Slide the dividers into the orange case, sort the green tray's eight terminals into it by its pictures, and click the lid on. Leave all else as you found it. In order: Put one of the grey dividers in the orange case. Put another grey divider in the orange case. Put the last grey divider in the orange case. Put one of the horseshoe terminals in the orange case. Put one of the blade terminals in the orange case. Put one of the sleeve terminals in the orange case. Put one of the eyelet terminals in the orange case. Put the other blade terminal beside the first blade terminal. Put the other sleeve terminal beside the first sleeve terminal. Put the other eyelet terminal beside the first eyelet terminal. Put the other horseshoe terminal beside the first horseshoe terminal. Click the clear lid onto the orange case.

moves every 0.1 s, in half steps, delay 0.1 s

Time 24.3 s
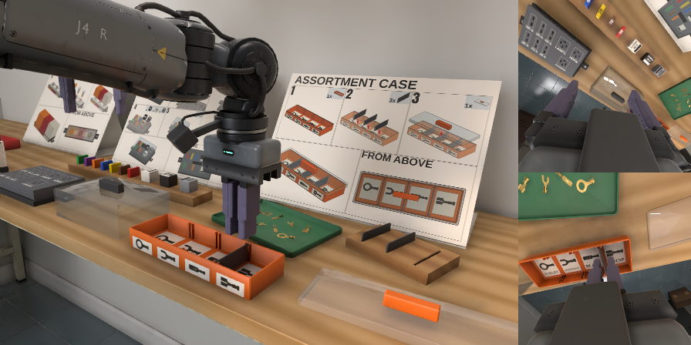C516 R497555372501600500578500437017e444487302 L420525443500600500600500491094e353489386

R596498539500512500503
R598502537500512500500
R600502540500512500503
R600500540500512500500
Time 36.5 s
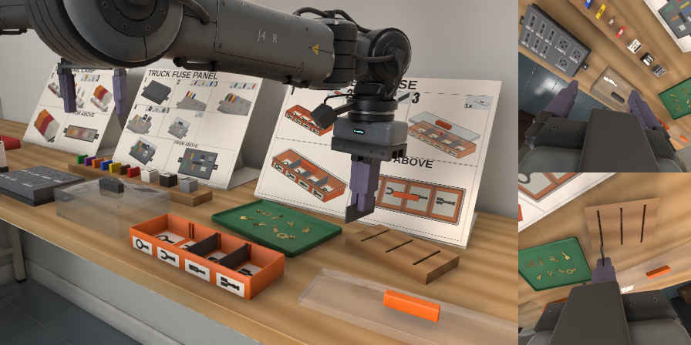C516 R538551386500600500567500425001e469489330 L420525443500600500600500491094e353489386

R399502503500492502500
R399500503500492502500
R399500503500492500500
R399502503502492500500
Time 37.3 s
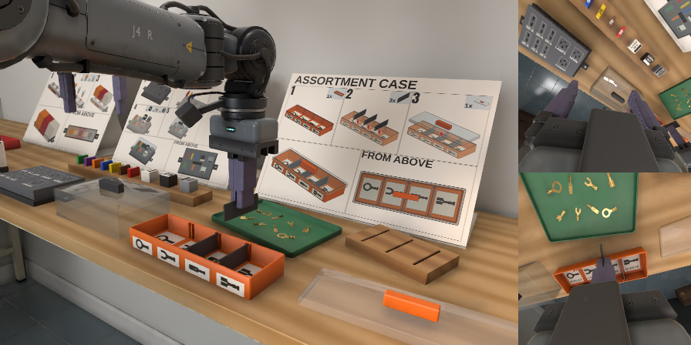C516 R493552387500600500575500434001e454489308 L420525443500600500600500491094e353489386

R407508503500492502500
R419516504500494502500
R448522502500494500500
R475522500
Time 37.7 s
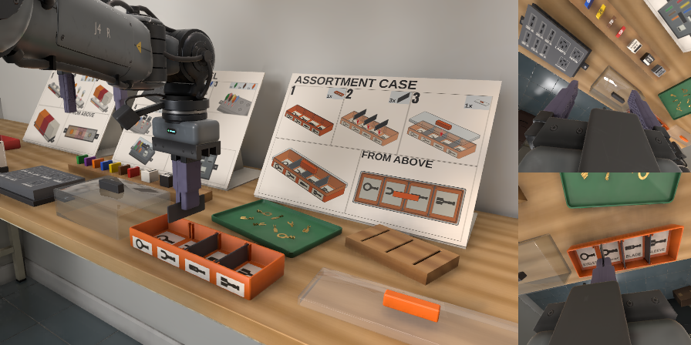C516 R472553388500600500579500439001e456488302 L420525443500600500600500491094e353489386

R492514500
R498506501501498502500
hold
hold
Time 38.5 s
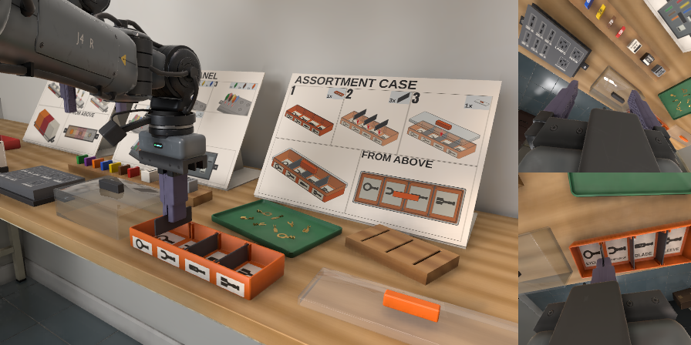C516 R469559388500600500581500441001e452488302 L420525443500600500600500491094e353489386

R500532500e482502514
R500526500e484500515
R500514500e492500508
Re499500504
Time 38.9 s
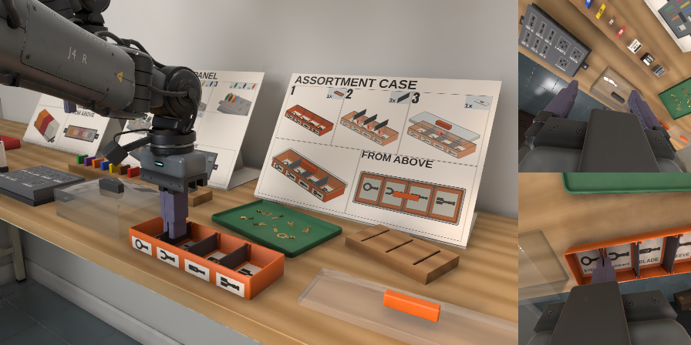C516 R469565388500600500581500441001e448489305 L420525443500600500600500491094e353489386

R500502500
hold
R500500500
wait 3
R500500500500500500511
hold
hold
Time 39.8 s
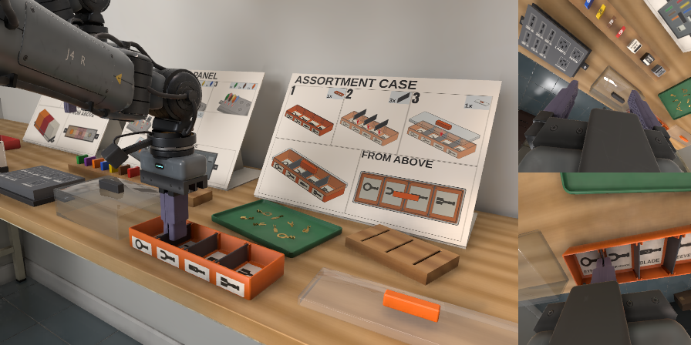C516 R469565388500600500581500441001e448489305 L420525443500600500600500491094e353489386

hold
hold
R500488500
R500474500500502500503
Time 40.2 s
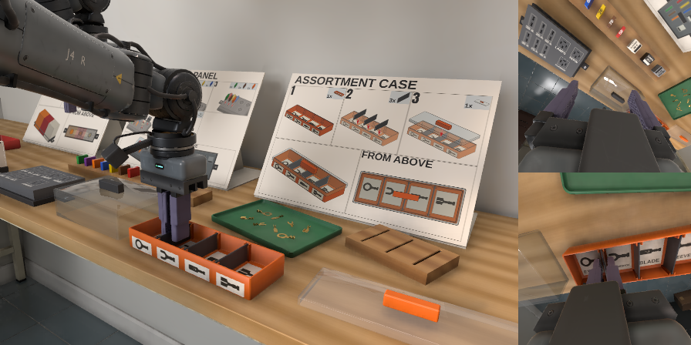C516 R469566388500600500581500441012e448489305 L420525443500600500600500491094e353489386

R509458504498510500500
R521448515498522500503
R546460533500528500500
R569486549500532500503
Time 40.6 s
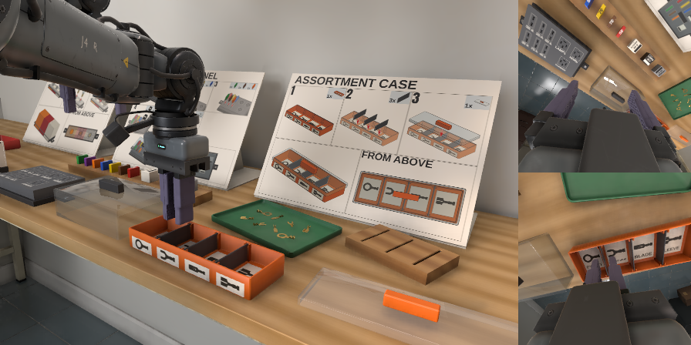C516 R471557389500600500575500434018e454489305 L420525443500600500600500491094e353489386

R583502558500534500500
R588508564500532500503
R581520558500532498500
R569530547500532498500
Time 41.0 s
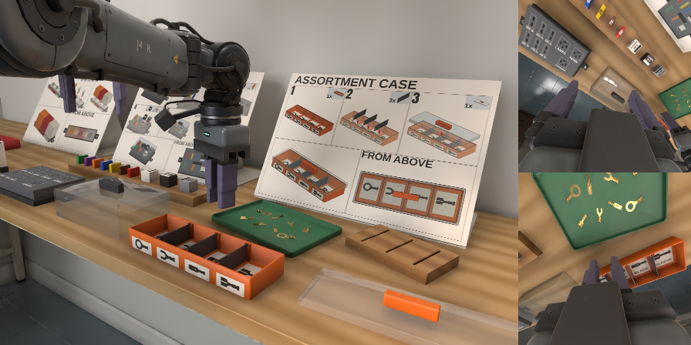C516 R488556402500600500557500418024e456491321 L420525443500600500600500491094e352489386

R543532528500524500500
R520526513500516500500
R506516501
R502506500500502498500
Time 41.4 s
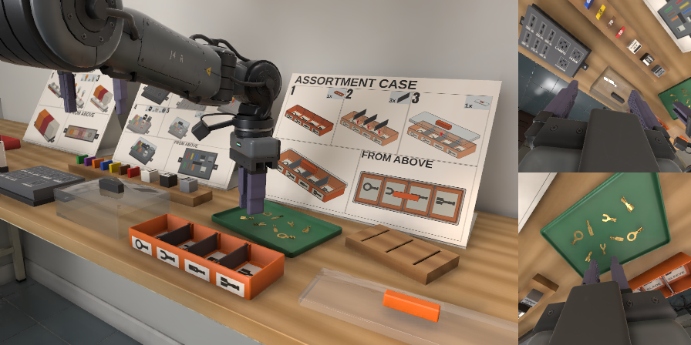C516 R499562409499600499541500409024e457489334 L420525443500600500600500491094e352489386

R500500500
hold
hold
hold
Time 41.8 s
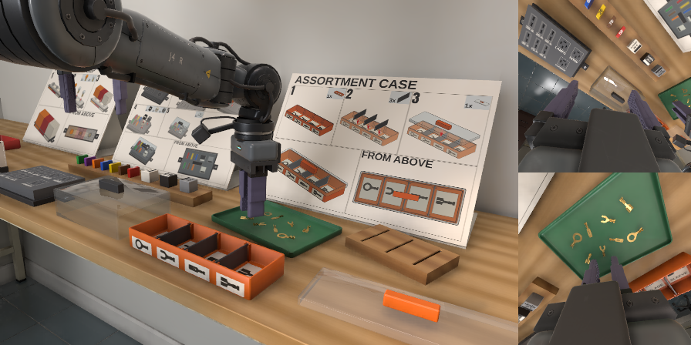C516 R499563409500600500540500408024e457489334 L420525443500600500600500491094e353489386

R500500500500500500487
R500502500
R500510500
R500516500
R500520500
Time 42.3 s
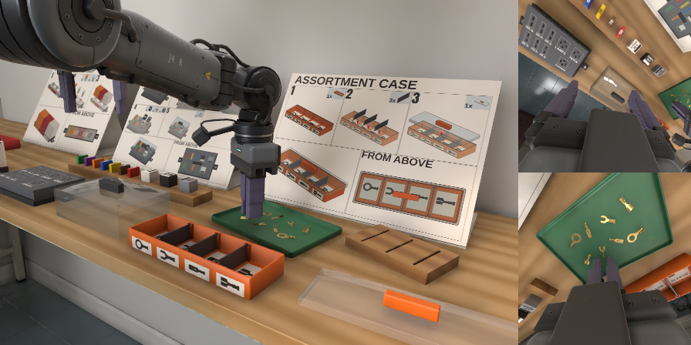C516 R499565409500600499540499408011e456489335 L420525443500600500600500491094e353489386

R500522500
R500518502
R500512500
R500506498
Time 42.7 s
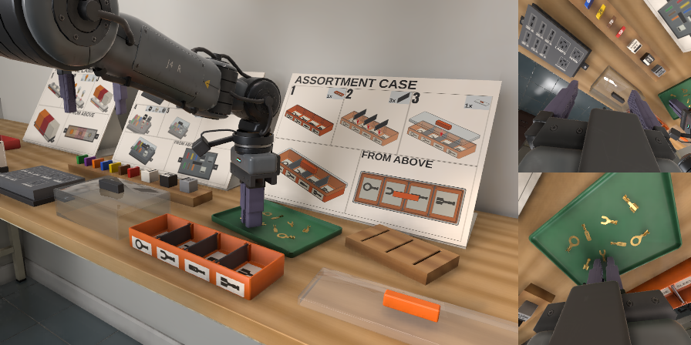C516 R499569409500600500540500408011e455489337 L420525443500600500600500491094e353489386

hold
hold
R500500502500500500489
hold
R500500500
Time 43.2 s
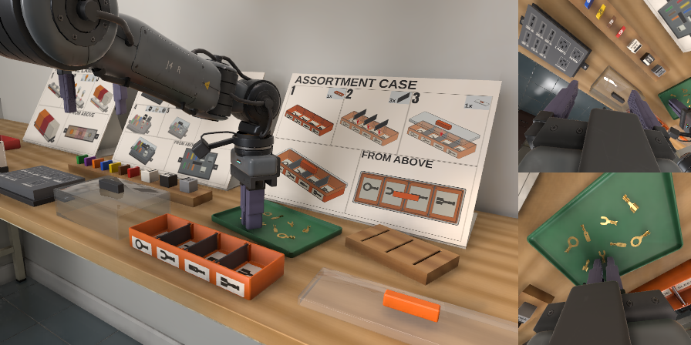C516 R499569409500600500540500408011e455489337 L420525443500600500600500491094e353489386

hold
hold
hold
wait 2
R500486500
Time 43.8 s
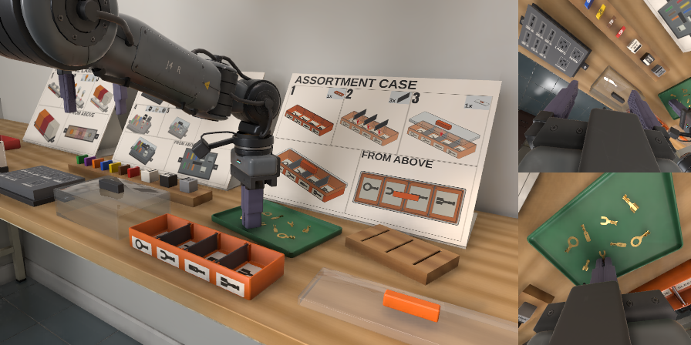C516 R499569409500600500540500408003e455489337 L420525443500600500600500491094e353489386

R499466498500498500500
R493444488500496500500
R479434475500496500500
R456448453500494500500
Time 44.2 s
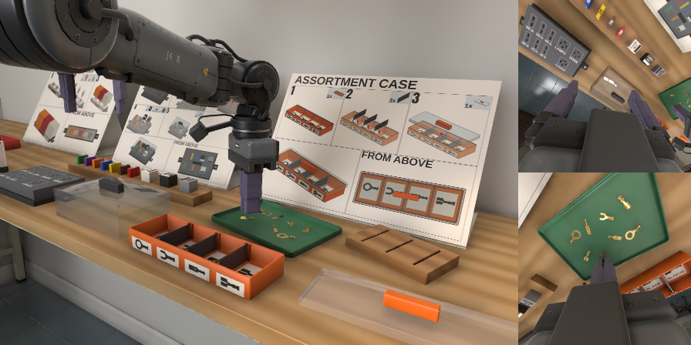C516 R498560407501600500541500409003e456490333 L420525443500600500600500491094e353489386

R437470436500494502500
R426488423500496502500
R428500423500496500500
R441518435500496500500
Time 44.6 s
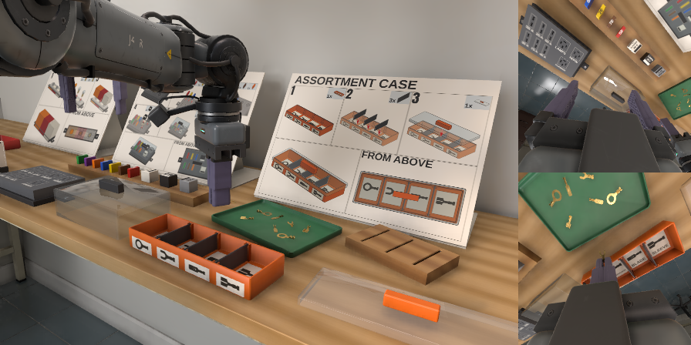C516 R484554393500600500545500411003e456490314 L420525443500600500600500491094e353489386

R457536455
R476554478500498502500
R492562492
R499550498
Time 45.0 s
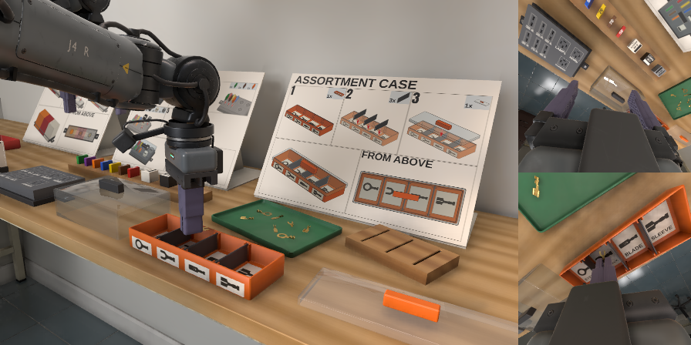C516 R476563384499600500547500411003e446488305 L420525443500600500600500491094e353489386

R500532500500500498510
R500514500500500498507
R500504500
hold
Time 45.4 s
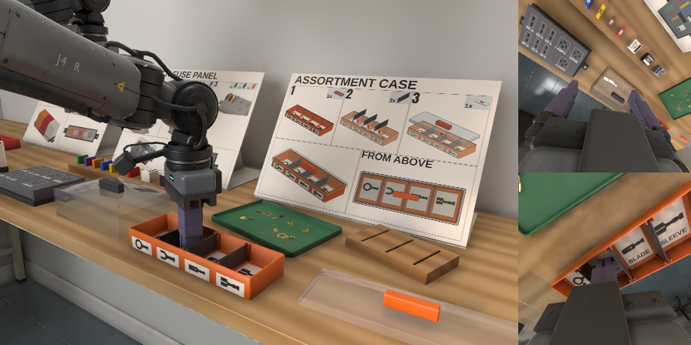C516 R476569384500600500547500412003e441488308 L420525443500600500600500491094e353489386

hold
hold
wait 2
R500486500
R500470500
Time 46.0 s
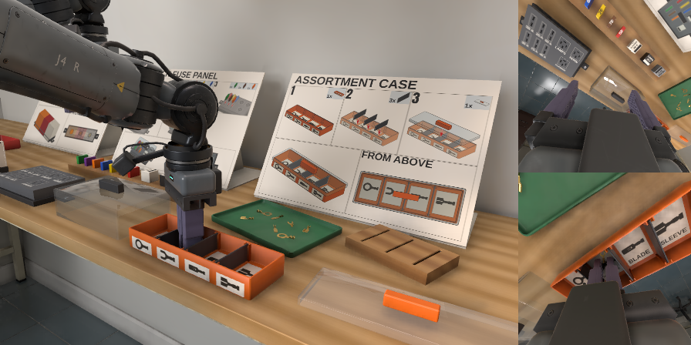C516 R476569384500600500547500412010e441488308 L420525443500600500600500491094e353489386

R506448501
R510434509500500500504
R527446525500498500500
R543470543
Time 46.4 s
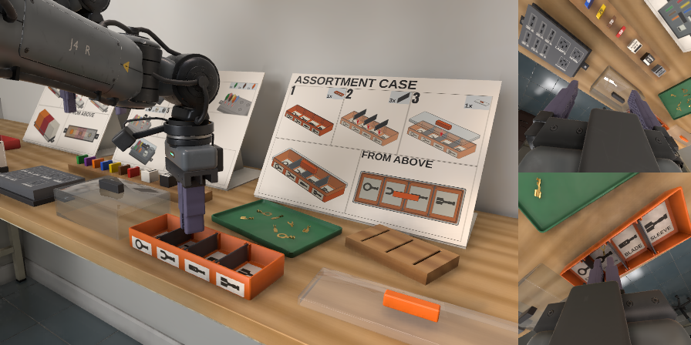C516 R477559385501600500547500412010e449489304 L420525443500600500600500491094e353489386

R560490561
R572500568500498502503
R576504571
R576506571500498500500
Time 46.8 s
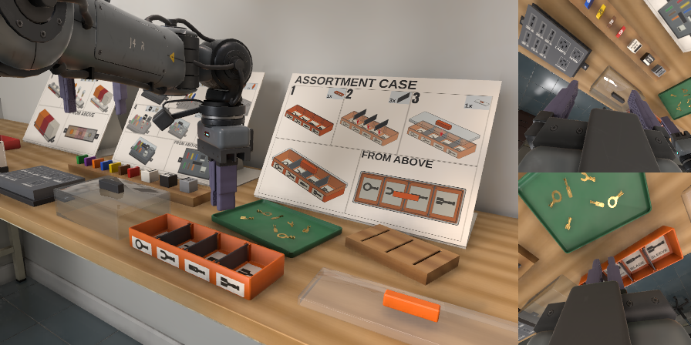C516 R489555397500600500548500412014e456491317 L420525443500600500600500491094e352489386

R576506571
R576506571500498498500
R569514565
R559524557
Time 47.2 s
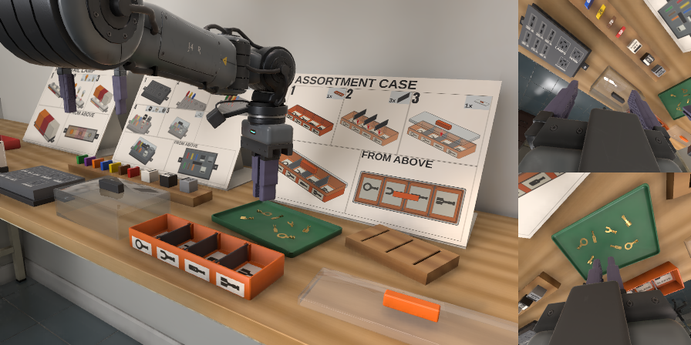C516 R506557412500600500549500413013e462489338 L420525443500600500600500491094e352489386

R537530535
R517528514500498500503
R504518501
hold
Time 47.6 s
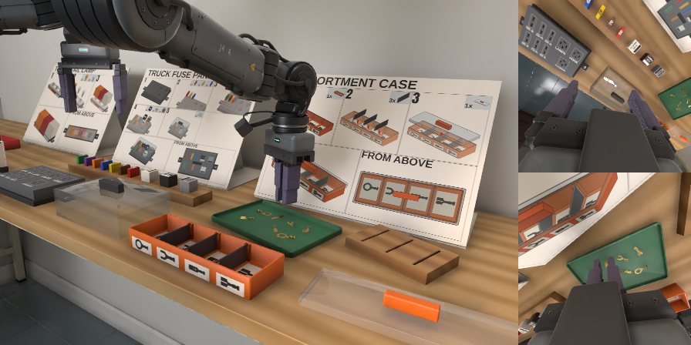C516 R515563421500600499550500413013e467485350 L420525443500600500600500491094e352489386

hold
hold
hold
hold
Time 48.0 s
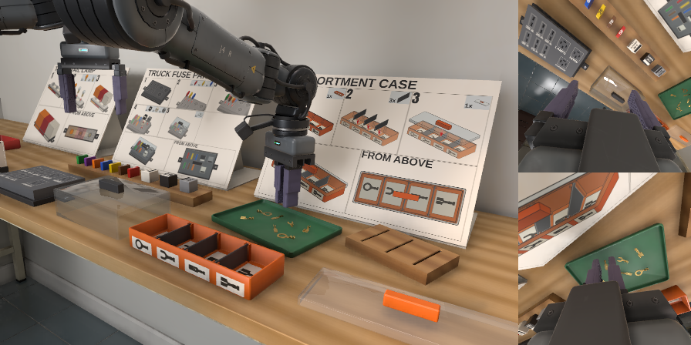C516 R515563421500600500550500413016e467485351 L420525443500600500600500491094e353489386

R500500500500500498495
R500502500
R500510500
R501516502
R501520502
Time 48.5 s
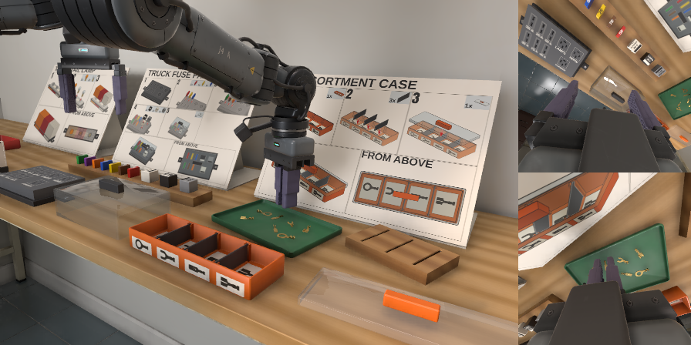C516 R515564421501600500550499413011e467485350 L420525443500600500600500491094e353489386

R500520500
R500518500
R500514500
hold
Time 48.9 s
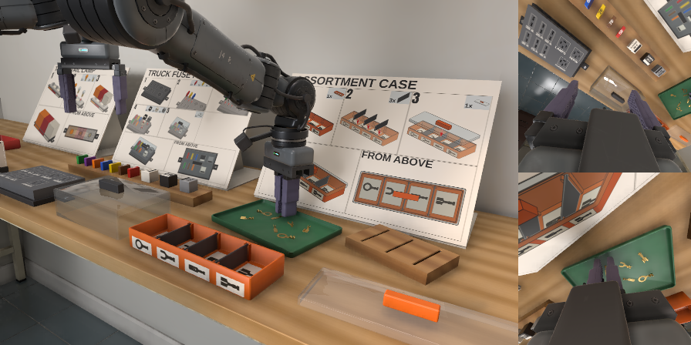C516 R515569421500600500550499413011e467484352 L420525443500600500600500491094e353489386

hold
R500500500502500500489
hold
hold
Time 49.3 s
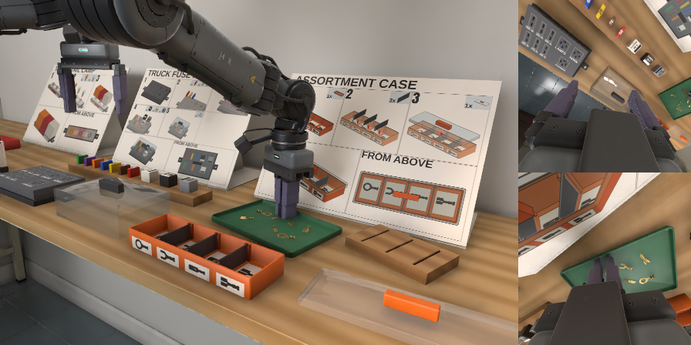C516 R515569421500600500550500413011e467484353 L420525443500600500600500491094e353489386

hold
hold
hold
hold
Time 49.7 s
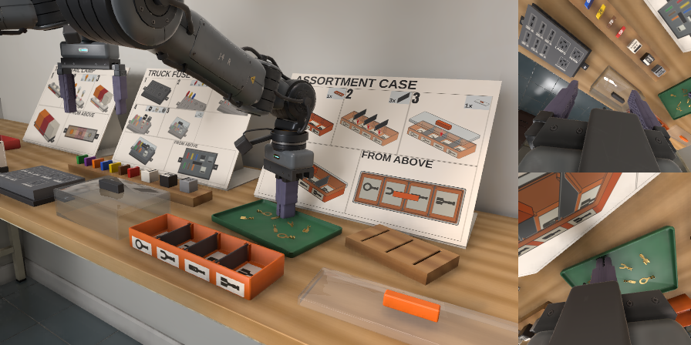C516 R515569421500600501550500413002e467484352 L420525443500600500600500491094e353489386

hold
R500486500
R500470498500496500500
R496450489498492500500
R487438476498488500500
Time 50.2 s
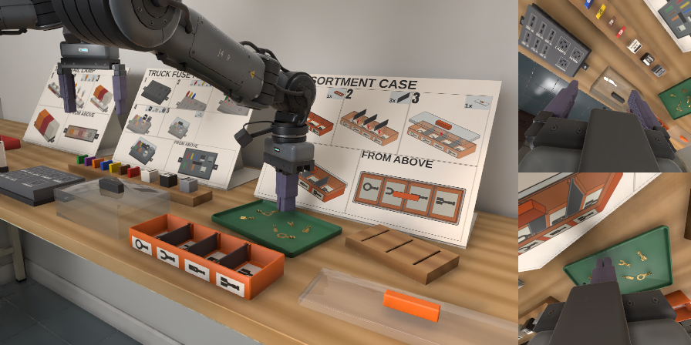C516 R515565421501600501552500414002e466485351 L420525443500600500600500491094e353489386

R469446456500484502500
R456464434500484502500
R447484420500484500500
R446498415500486500500
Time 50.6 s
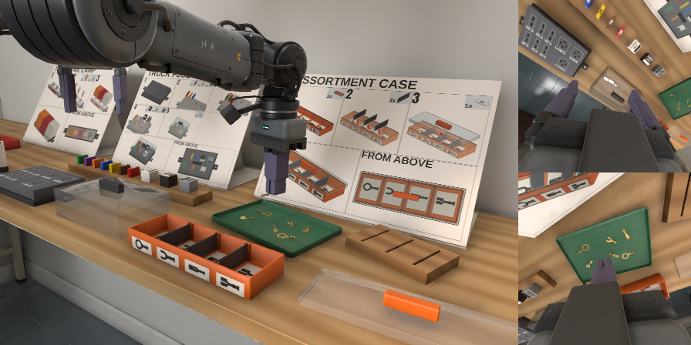C516 R508554410501600501561500421002e464489336 L420525443500600500600500491094e353489386

R444502413500486502500
R444502413498486501500
R446502415498486500500
R449506420500486500500
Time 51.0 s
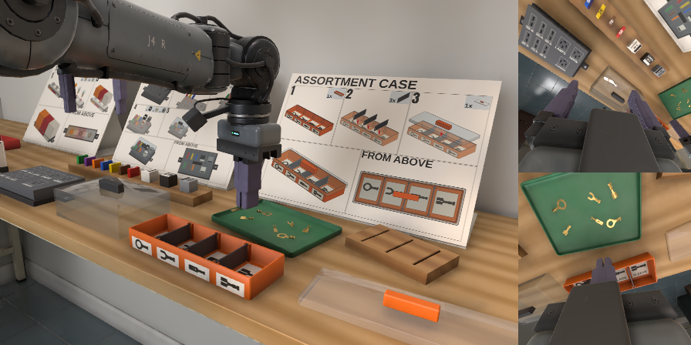C516 R496554391500600500569500428002e455490315 L420525443500600500600500491094e353489386

R461524437500490500500
R475542459500494500500
R488554483
R495558495
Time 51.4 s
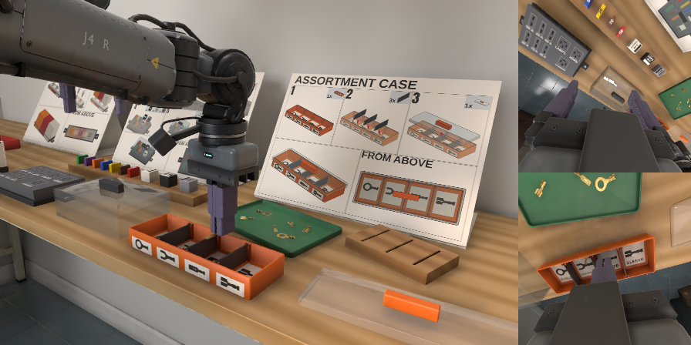C516 R488561379500600500574500433002e446488303 L420525443500600500600500491094e353489386

R500546500
R500528500500500500510e487500520
R500512500500500500507
hold
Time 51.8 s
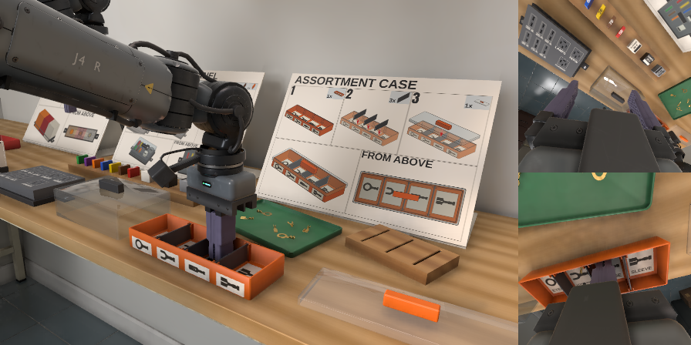C516 R488569379500600500574500433002e442488307 L420525443500600500600500491094e353489386

hold
hold
hold
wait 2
R500486500
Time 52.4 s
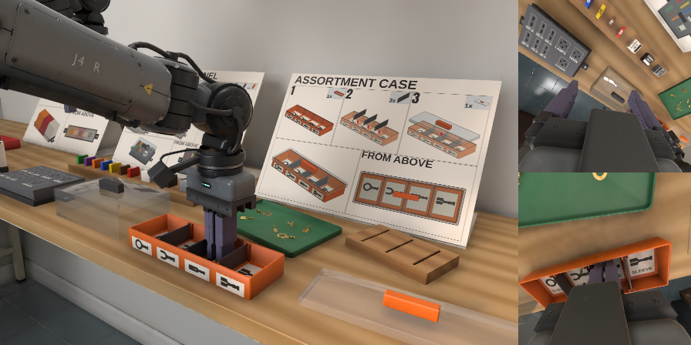C516 R488569379500600500574500433009e441488307 L420525443500600500600500491094e352489386

R502468500500500500505
R505446503500496500500
R513434507500492500504
R532448522500490500500
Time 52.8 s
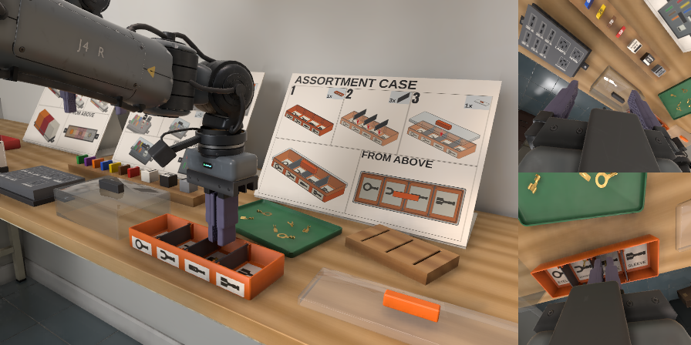C516 R489560379501600501576500434014e444488304 L420525443500600500600500491094e353489386

R551472539500488502500
R569492555500486502500
R582502562500486500506
R586506563500484500500
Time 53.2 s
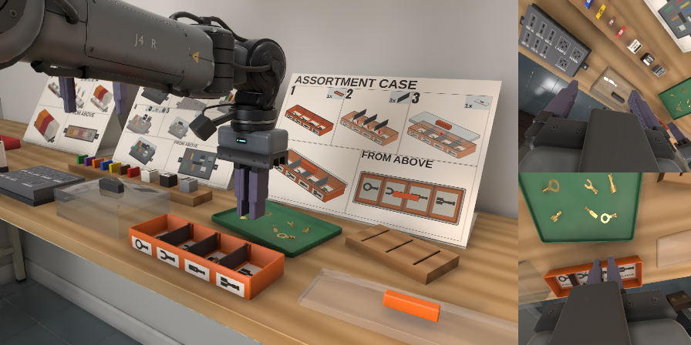C516 R501555389500600500581500442013e452490311 L420525443500600500600500491094e352489386

R584508561500484500509
R579516558500486498500
R568526551500486498510
R544530533500488498500
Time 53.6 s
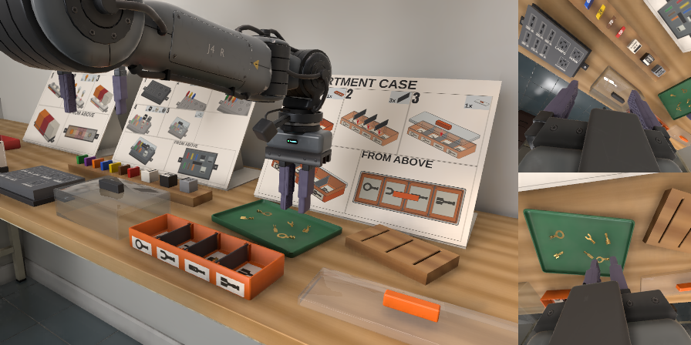C516 R519558402500600500588500452023e463490330 L420525443500600500600500491094e352489386

R519528515500492500500
R504518501500496500500
R500506500
hold
